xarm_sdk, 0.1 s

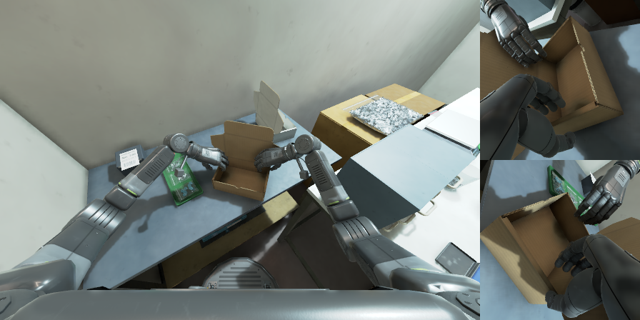R 502 -119 85, 27 7 -96, -3 100 6, 39, tips 15 22 124, 21 75 125, 4 76 125, -12 75 121, -28 96 107. L 505 106 86, 26 -7 -96, 5 100 -6, 40, tips 15 -20 124, 21 -75 126, 4 -77 125, -12 -79 121, -27 -78 109. Base. Head 0 50. Camera 69 0 663, 64 0 -77, 0 -100 0
right.set_servo_cartesian([501.9, -118.9, 85.0, 176.4, 15.8, -179.5])
right.set_gripper_position(344)
right.move_thumb(15.1, 21.7, 123.9)
right.move_index(21.0, 74.9, 124.8)
right.move_middle(3.9, 76.3, 124.9)
right.move_ring(-12.4, 75.2, 121.4)
right.move_little(-27.6, 96.0, 106.6)
left.set_servo_cartesian([505.1, 106.0, 85.8, -176.3, 15.1, 178.1])
left.set_gripper_position(358)
left.move_thumb(15.4, -20.3, 124.3)
left.move_index(21.0, -74.7, 125.6)
left.move_middle(4.0, -76.9, 125.2)
left.move_ring(-12.4, -78.7, 121.3)
left.move_little(-27.3, -78.3, 108.9)
base.move(0.0, 0.0, 0.0)
head.move(0.0, 50.0)

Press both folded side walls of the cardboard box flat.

right.set_servo_cartesian([508.1, -122.2, 96.3, 177.3, 7.1, -179.3])
right.set_gripper_position(99)
right.move_thumb(16.7, 44.3, 118.3)
right.move_index(20.5, 62.5, 123.3)
right.move_middle(3.9, 68.6, 123.9)
right.move_ring(-12.4, 70.8, 121.4)
right.move_little(-27.6, 80.3, 109.1)
left.set_servo_cartesian([511.9, 109.2, 96.9, -177.0, 6.8, 178.0])
left.set_gripper_position(293)
left.move_thumb(15.4, -23.4, 124.3)
left.move_index(21.0, -69.7, 125.6)
left.move_middle(4.0, -71.8, 125.1)
left.move_ring(-12.4, -74.2, 121.3)
left.move_little(-27.4, -72.8, 108.9)
base.move(0.1, 0.1, 0.0)
